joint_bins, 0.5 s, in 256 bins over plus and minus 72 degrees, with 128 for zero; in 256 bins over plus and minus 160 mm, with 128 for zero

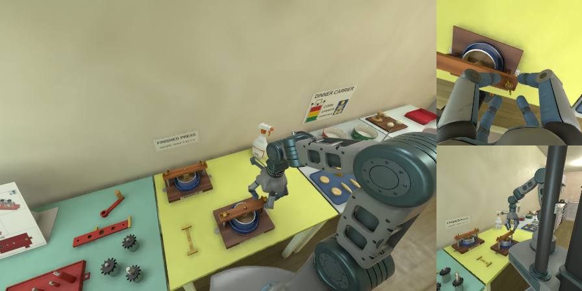R joints 54 -78 5 129 0 46 118, 421 -13 879, 0 0 -100, -6 -100 0, 53, tips 0 -37 158, 35 0 158, 0 35 158, -36 0 158. Torso joints 542. Base. Camera 23 166 1520, 74 3 -68, 4 -100 0

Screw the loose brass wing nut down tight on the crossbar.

127 127 107 120 128 157 130 135 128 126 128 130 128 128 128 130 128 126 128 128 128 128 128 128
